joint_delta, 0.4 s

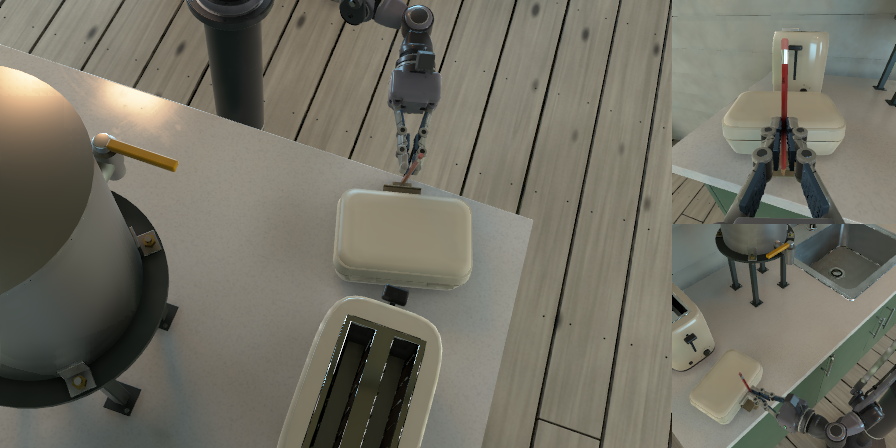R joints -33 30 156 -79 64 -94, 515 87 97, 85 -50 -17, -50 -86 -1, 6. Camera 900 -316 1017, -34 25 -91, 45 89 8

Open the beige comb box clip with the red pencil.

R521401404547489475495
